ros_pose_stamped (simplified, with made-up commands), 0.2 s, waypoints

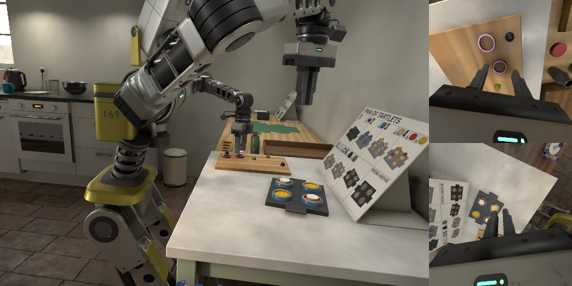R 420 -207 313, 0 0 -100, -89 -45 0, 12. L 334 294 49, 0 0 -100, 50 87 0, 50. Base. Camera 219 -833 362, 0 97 -25, 100 1 5
right_pose: {position: {x: 0.4196, y: -0.2069, z: 0.3126}, orientation: {x: -0.851, y: 0.524, z: -0.002, w: 0.001}}
right_gripper: {position: 0.0116}
left_pose: {position: {x: 0.3336, y: 0.2943, z: 0.0489}, orientation: {x: 0.258, y: 0.966, z: 0.000, w: 0.001}}
left_gripper: {position: 0.0503}
base: {forward: 0.0000, left: 0.0000, turn_left: 0.000}

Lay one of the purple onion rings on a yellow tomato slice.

right_pose: {position: {x: 0.4196, y: -0.2069, z: 0.3127}, orientation: {x: -0.851, y: 0.526, z: -0.001, w: 0.000}}
left_pose: {position: {x: 0.3334, y: 0.2943, z: 0.0360}, orientation: {x: 0.257, y: 0.966, z: 0.002, w: -0.001}}
base: {forward: 0.0001, left: 0.0000, turn_left: 0.000}
